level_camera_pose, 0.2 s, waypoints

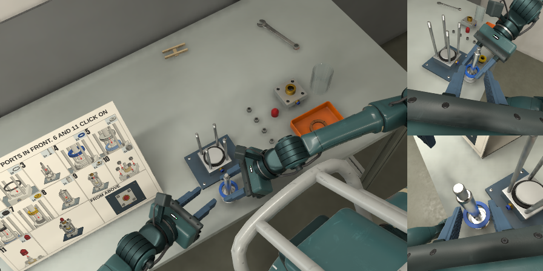R -46 961 366, -72 69 -11, -15 0 99, 48. L -97 874 309, 58 47 66, 75 0 -66, 35. Base. Camera 1019, -10 88 47, 99 11 0
R488740342428569489485500599048 L476719327558547566575500434035 B500500500

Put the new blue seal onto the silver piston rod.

R489745341428569490486500599038 L476719327559547565574500433035 B499500500
